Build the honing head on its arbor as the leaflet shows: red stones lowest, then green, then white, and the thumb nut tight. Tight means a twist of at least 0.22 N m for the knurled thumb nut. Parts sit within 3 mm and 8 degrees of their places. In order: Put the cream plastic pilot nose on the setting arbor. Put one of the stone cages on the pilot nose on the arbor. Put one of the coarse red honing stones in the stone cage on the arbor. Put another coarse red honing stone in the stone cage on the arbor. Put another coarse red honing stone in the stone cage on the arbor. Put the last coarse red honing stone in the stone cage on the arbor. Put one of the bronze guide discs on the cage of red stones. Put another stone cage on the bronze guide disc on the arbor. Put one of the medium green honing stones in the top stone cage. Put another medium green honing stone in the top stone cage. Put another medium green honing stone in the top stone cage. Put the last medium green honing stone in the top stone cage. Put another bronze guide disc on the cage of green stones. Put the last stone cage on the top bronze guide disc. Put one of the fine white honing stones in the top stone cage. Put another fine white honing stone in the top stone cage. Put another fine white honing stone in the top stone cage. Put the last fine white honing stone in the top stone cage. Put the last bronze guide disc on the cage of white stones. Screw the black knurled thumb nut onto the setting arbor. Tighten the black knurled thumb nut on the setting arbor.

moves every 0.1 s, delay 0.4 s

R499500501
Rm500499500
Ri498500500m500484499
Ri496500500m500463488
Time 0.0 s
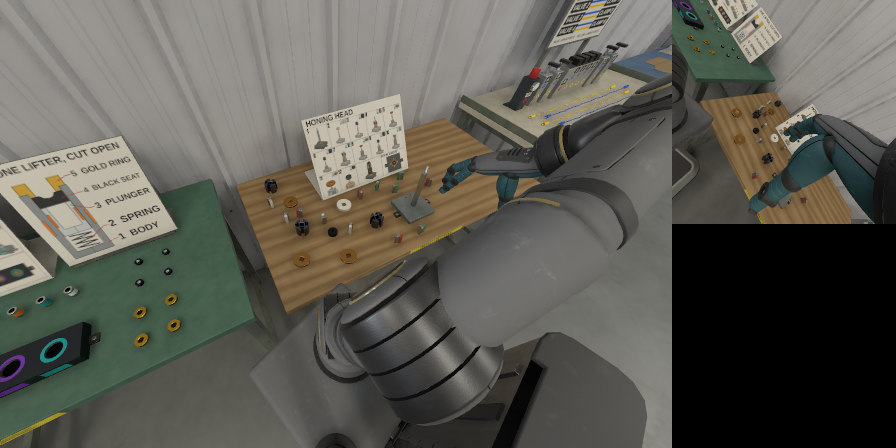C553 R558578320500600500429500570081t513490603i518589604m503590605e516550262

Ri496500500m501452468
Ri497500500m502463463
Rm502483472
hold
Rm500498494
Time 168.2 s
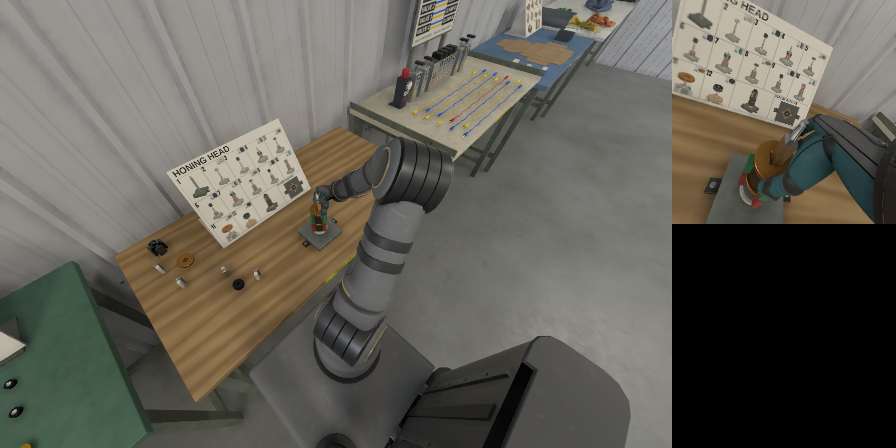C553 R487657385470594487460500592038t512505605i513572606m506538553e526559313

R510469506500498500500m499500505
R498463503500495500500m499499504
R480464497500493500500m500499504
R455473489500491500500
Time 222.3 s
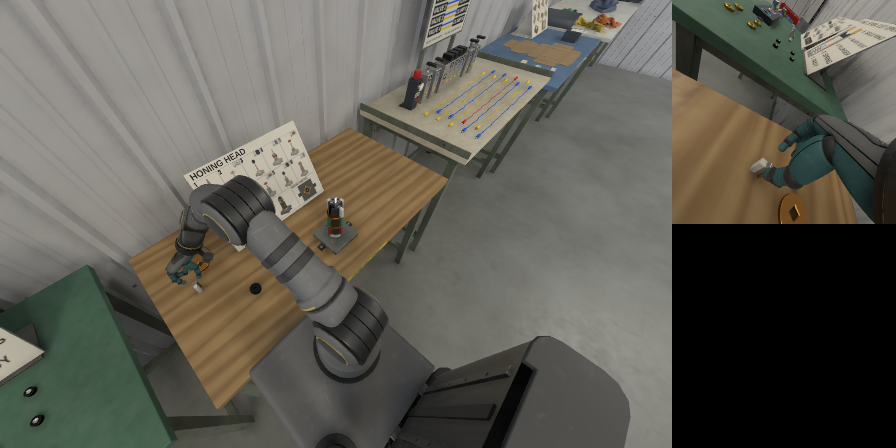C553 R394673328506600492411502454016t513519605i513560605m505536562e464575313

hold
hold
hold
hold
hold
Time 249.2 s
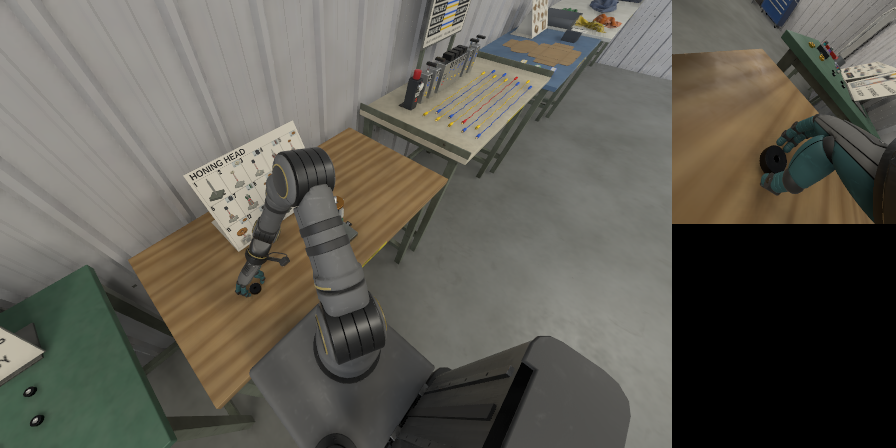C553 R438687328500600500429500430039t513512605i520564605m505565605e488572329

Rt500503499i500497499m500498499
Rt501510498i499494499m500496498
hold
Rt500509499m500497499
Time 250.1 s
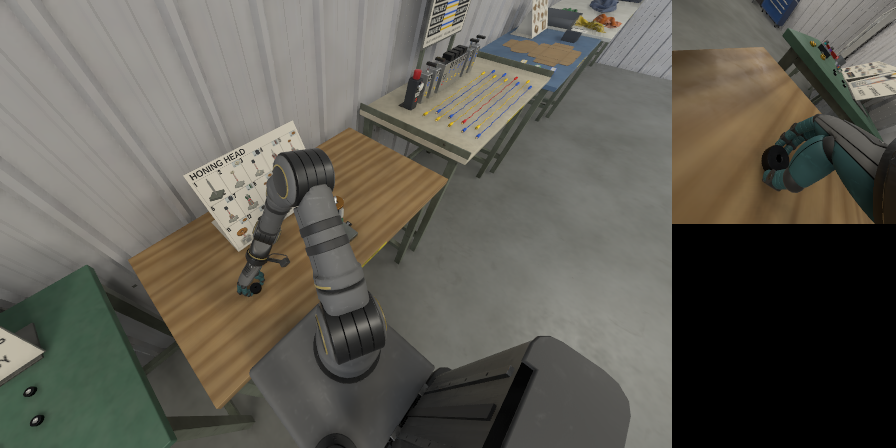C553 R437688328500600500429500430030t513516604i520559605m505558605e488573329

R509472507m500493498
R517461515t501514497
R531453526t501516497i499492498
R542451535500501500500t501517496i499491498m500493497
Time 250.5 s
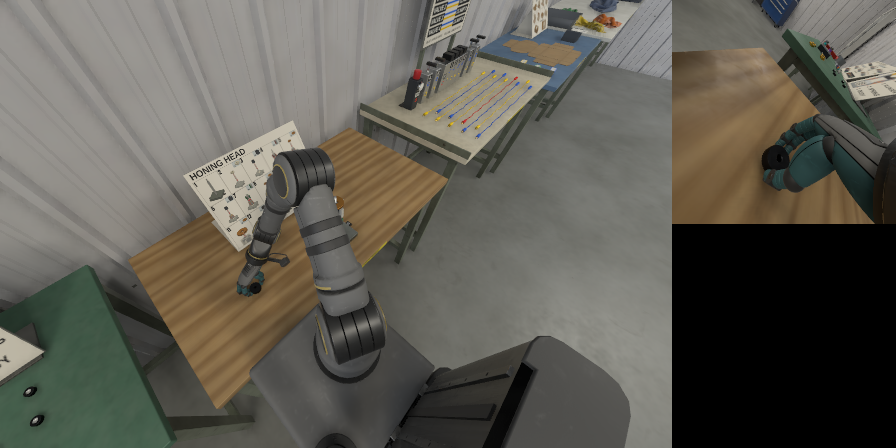C553 R438687328500600500429500430029t513517604i520559605m505559605e488573329

R550451542500502500500
R553451545499504500500
R555452546499506500500
R556452547499508499500
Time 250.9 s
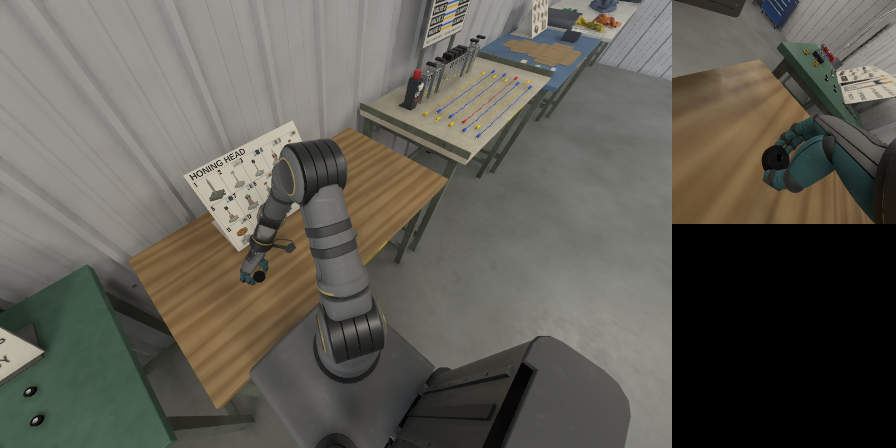C553 R444673334500600501429500430029t512517604i520559605m505558605e493565323

R556452547500509499500
R555451547500509499500
R555451546500511500500
R555452546500512500500
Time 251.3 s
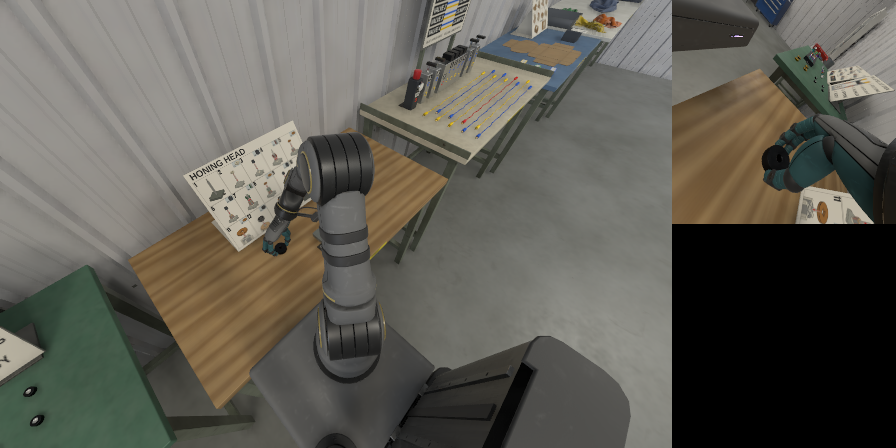C553 R462656349499600500425500434029t512517604i520559605m506558605e502557316

R553453545500514500500
R549457542500514500500
R539465533500512500500
R528475523500509500500t503517496
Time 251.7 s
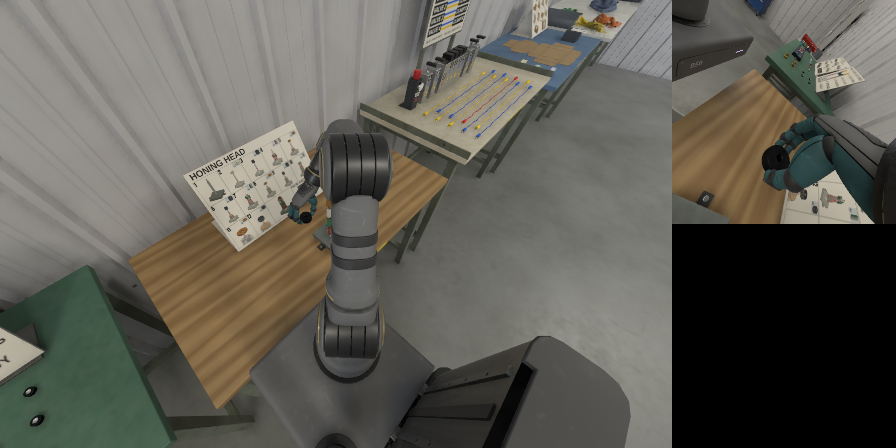C553 R482639365500600500418500443029t512517604i520559605m506558605e508556314

R515486513
hold
R501499502500501499500
hold
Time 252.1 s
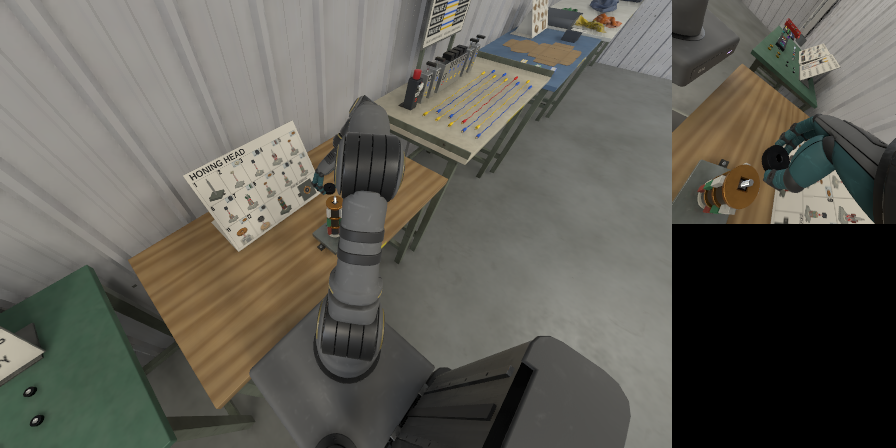C553 R498625379499600500410500456029t512517604i520559605m506558605e512558317

hold
hold
R500504500e500505500
R500513500e500514500
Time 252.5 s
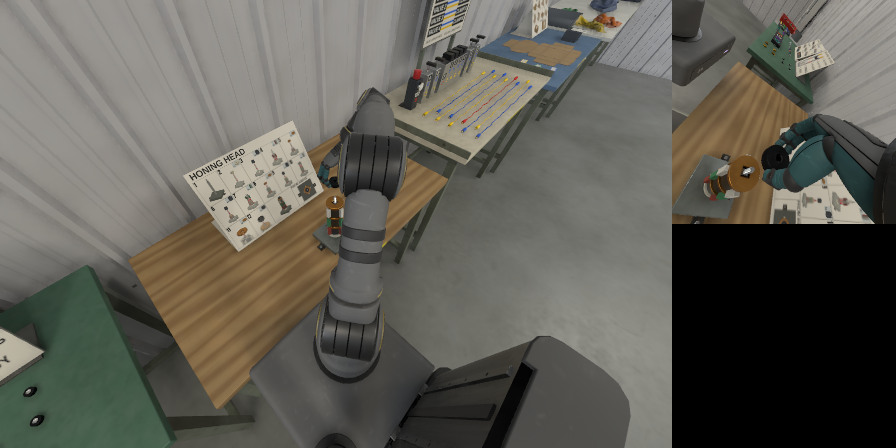C553 R500623381500600500409500459029t513517604i520559605m506558605e514559319

R500522500e500523500
R499525500e500527500
R499522500e500524500
R499514500e500516500
hold
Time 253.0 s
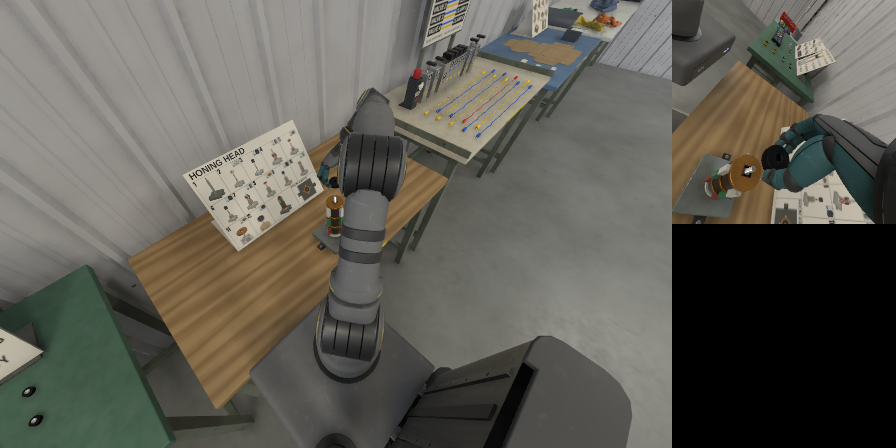C553 R500623381500600500409500460029t513517604i520559605m506558605e514559319

hold
R500500500t501517496m499493498
hold
hold
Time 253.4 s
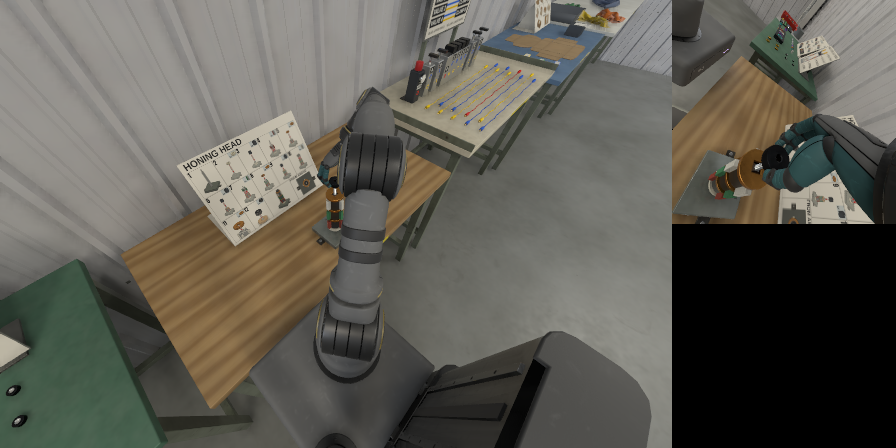C553 R500623381500600500409500460029t513517604i520559605m506558605e514559319

hold
R499503501
R499506501
R499508501
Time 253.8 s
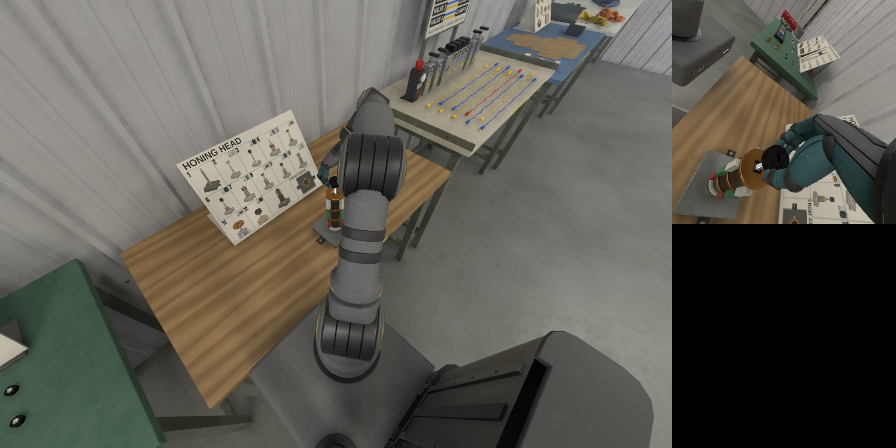C553 R500623381500600500409500460029t513517604i520559605m505558605e514559319

R500507501
R500506500
R500506500
Rt500516496
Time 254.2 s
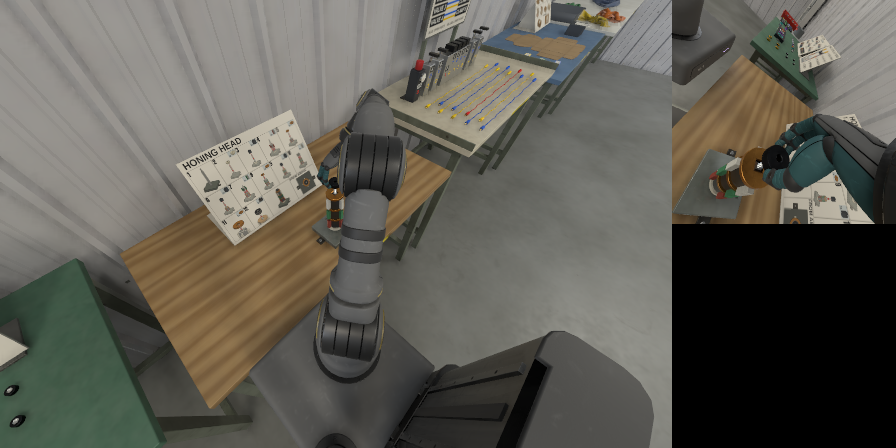C553 R500624381500600500409500460029t513517604i520559605m504558605e514559319

hold
hold
hold
R499503500
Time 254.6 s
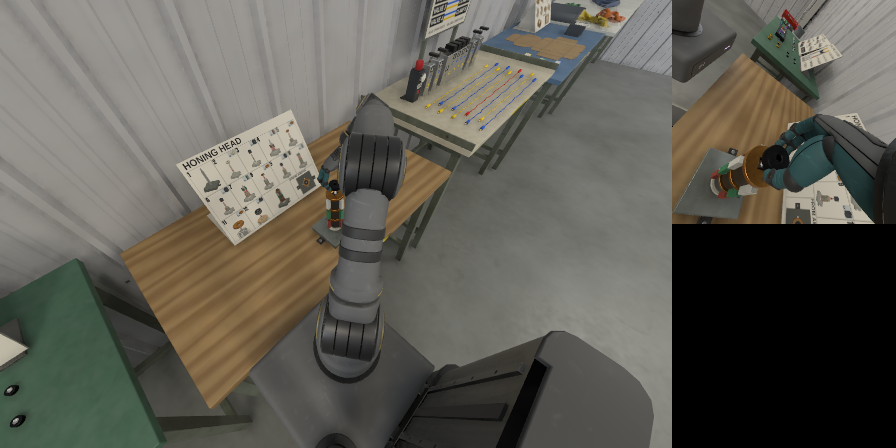C553 R500627381500600501409500460029t513517604i520559605m504558605e514560319

R499506500
R500508500
R500507501
R500505501
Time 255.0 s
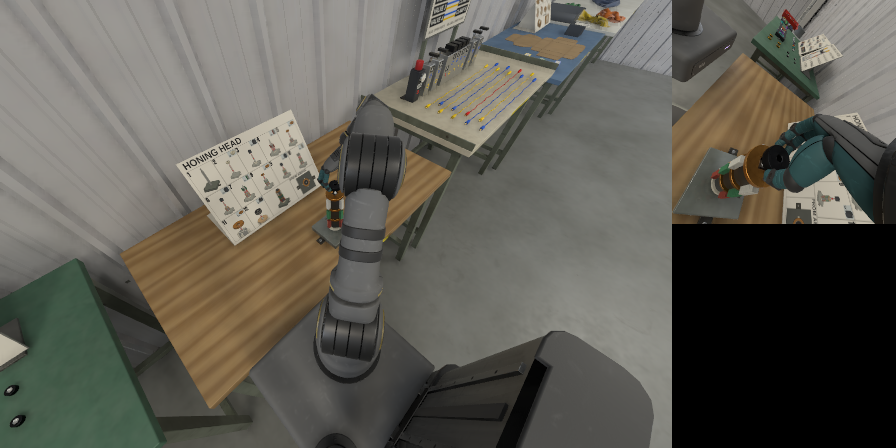C553 R500627381500600500409500460029t513517604i520559605m504558605e514560320

R499504501
hold
hold
hold
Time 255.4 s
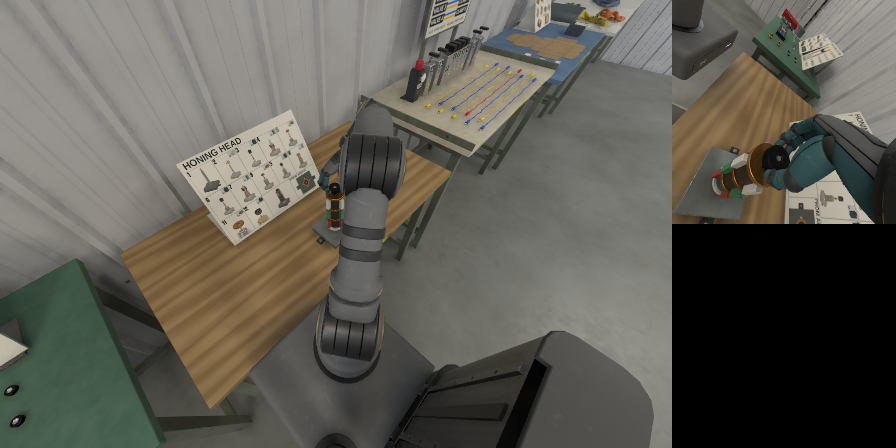C553 R500630381500600500409500460029t512517604i520559605m504558605e514560320

R499501501500508501500
R499501501500519501500t500515497m501494499
R499501501500537500500
R499501501499552500500
R500501501499564500500
R500501501500570500500t502514497i499492498
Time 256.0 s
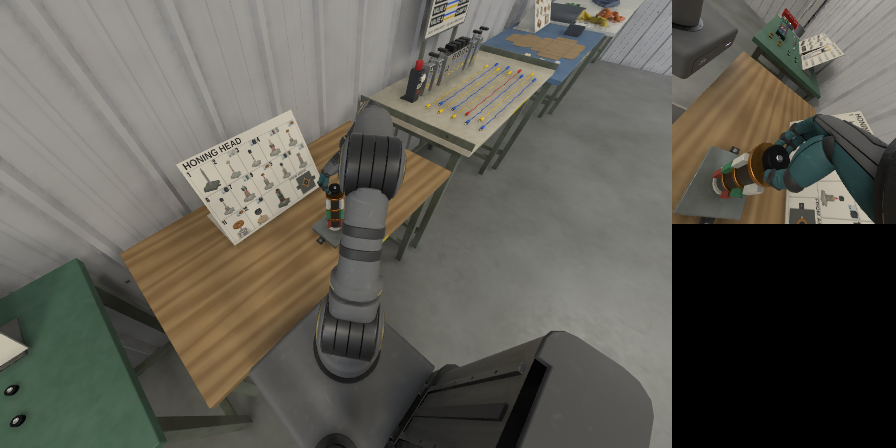C553 R500630381500600500408500461029t513517604i520559605m505558605e514560320

R500501501500572500500
R501501501500570500500
R501501501500561500500t503515497
R501501500500550500500
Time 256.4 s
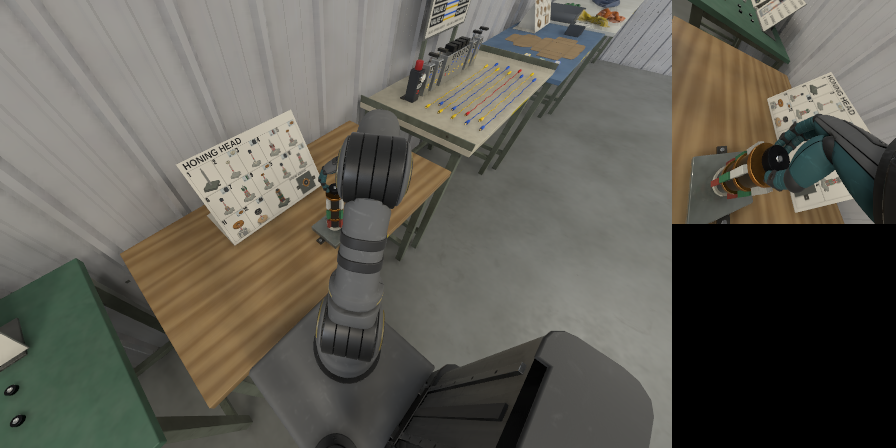C553 R500630381500600500401500514029t511517604i520558605m506558605e513554310

R500501500500542500500
R500501500500538500500
R500501500500536500500t504514497
R499501500500534500500
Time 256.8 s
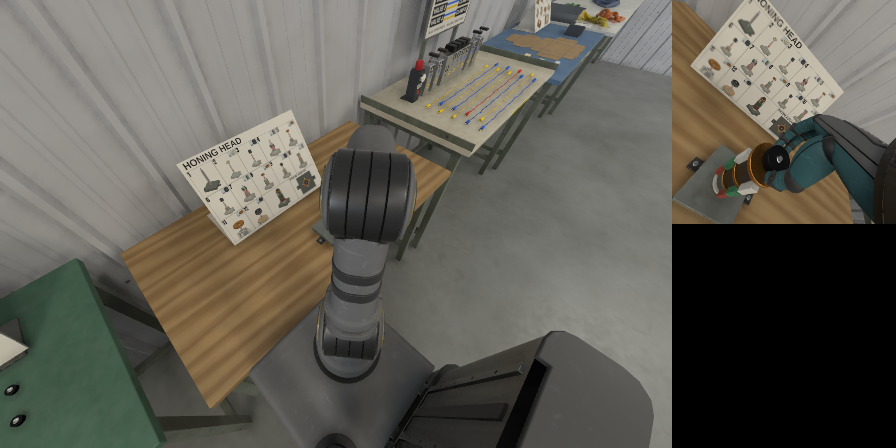C553 R501630382500600500443500582029t511517604i521558605m506558606e509548293

R499501500500533500500
R499501500499533499500
R500501500499539499500
R500501500499548499500
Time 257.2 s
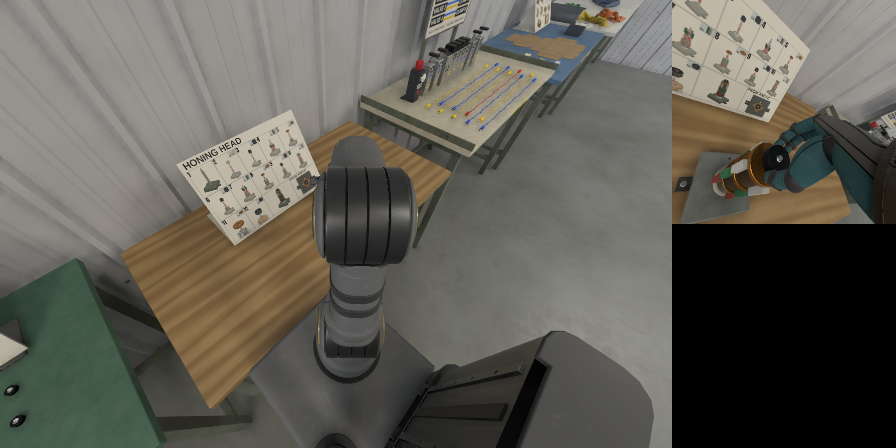C553 R501630381499600500488500599029t511517604i521559605m506558606e508547287

R500501500500557499500t505514497m499493497
R500501500500564498500
R500501500500569498500
R499501500499572499500
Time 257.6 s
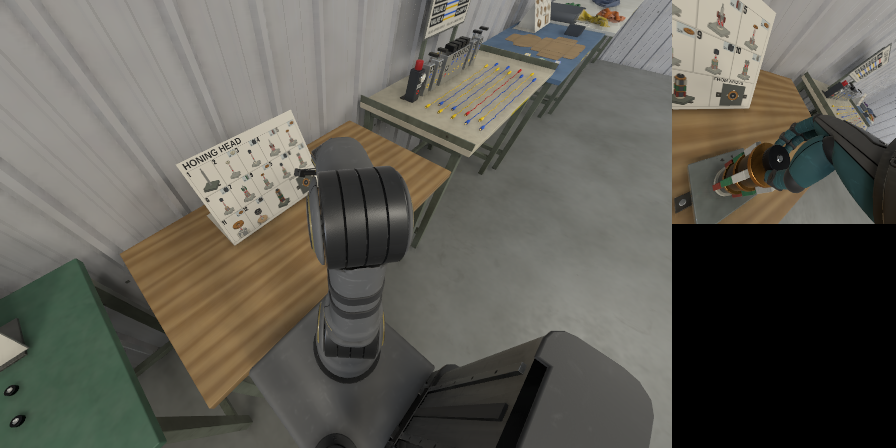C553 R501630381498600499529501596029t511517604i521559605m506559606e506547287

R499501500499573499500
R499501500499573499500e492529557
R499501500498572499500
R499501500498570500500
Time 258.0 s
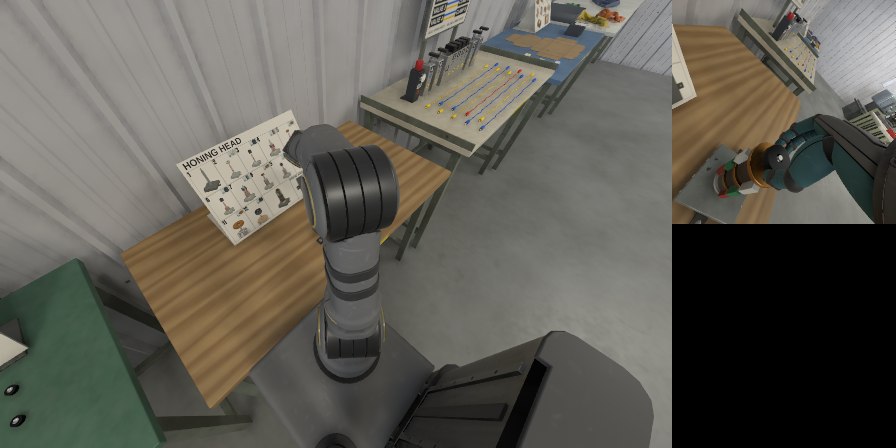C553 R501630381499600500585501553029t513517604i521559605m505558605e504549298

R499501500498563500500
R499501501499549500500
R499501501499533500500
R500500501499517500500
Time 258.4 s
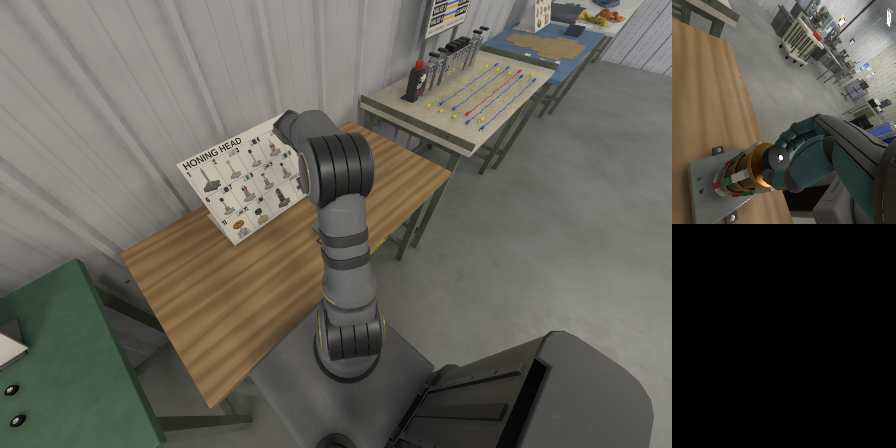C553 R501630381499600501595501469029t513517604i521559605m505558605e501557316

hold
hold
hold
R500502500t501508499i499494499m500497499
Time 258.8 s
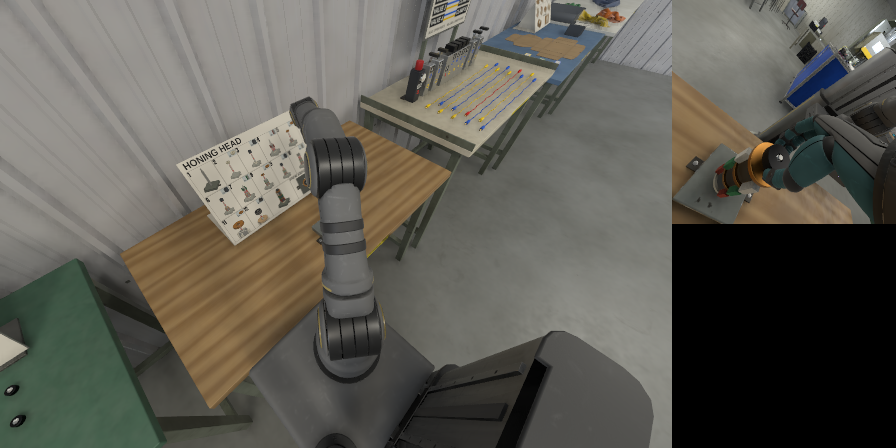C553 R501630381500600501558501419029t514517604i521559605m505558605e501565326

R500502500500499500500t500501500i500499500m500499500
R500501501500492500500t500499500i500501500m500501500
R500500501500482500500t500499500i500502500m500502500
R500499501500465500500t500498500i500502500m500503500
R500499501500450500500t500498500i500503500m500503500e500478475
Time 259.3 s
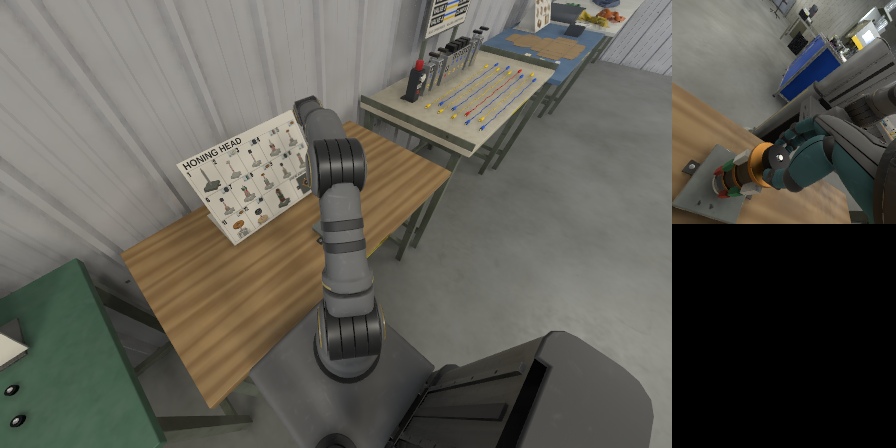C553 R501630381500600500553500415029t514517604i521559605m505558605e501566327

R500499501500438500500t500496500i500505500m500506500
R500499500500432500500
R500499500501430500500t499498500i499503500m501504500
R500498500501430500500
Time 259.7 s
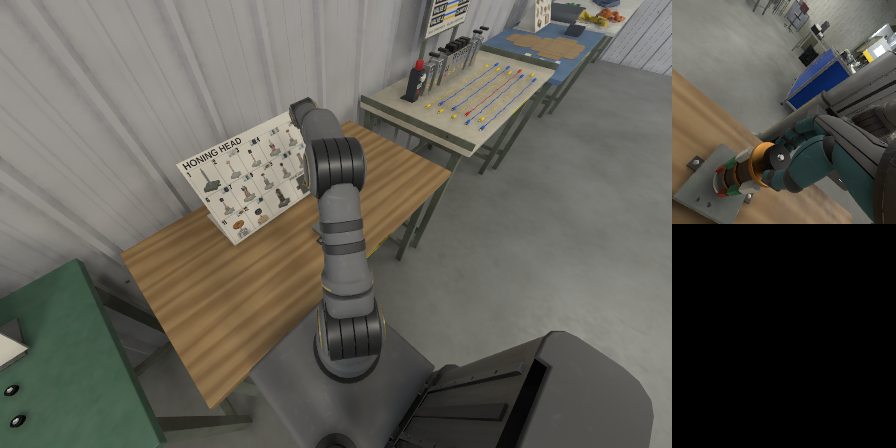C553 R501631381499600500568501427033t514515604i521561605m505561605e501564325

R500499501501430500500
R500499501500430499500
R500499500500432500500
R500499500500436500500
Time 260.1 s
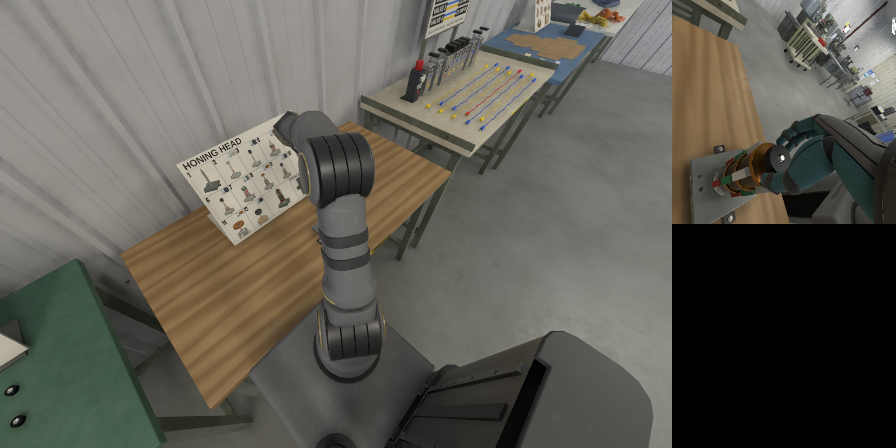C553 R501631381499600500600501496042t513512604i521566605m505566605e502555312

R500499500501445501500
R500499501501455501500
R500499502501463501500
R500499502501466501500
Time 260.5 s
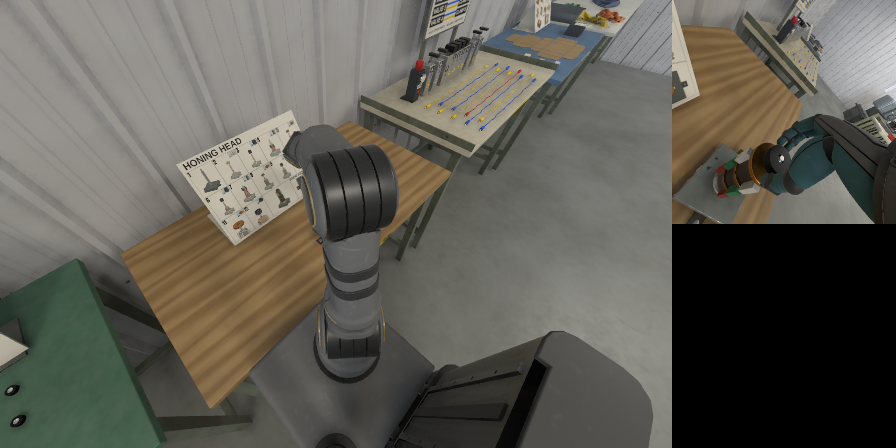C553 R501631381500600499570501572042t513512604i520566605m506567605e505548294

R501500502501467500500
R501499502501466500500
R500500502500466500500
R499499502500465500500
